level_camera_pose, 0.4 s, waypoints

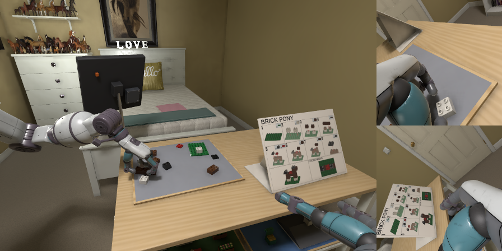R 250 289 273, -15 24 96, 95 31 7, 119, tips 21 -14 152, 30 130 154, 6 130 155. L -195 492 637, 1 100 0, -100 1 9, 27, tips 24 -25 133, 25 -91 135, 9 -54 93. Base. Camera 541, 0 40 92, 100 0 0
R563572318485524596595531507119t500500500i500500500m500500500 L451623409501600500400501509027t500500500i500500500m500500500 B500500500

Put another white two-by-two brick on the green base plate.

R562572318486524596595530507119 L452624409500600500400500509024t500497500i500504500
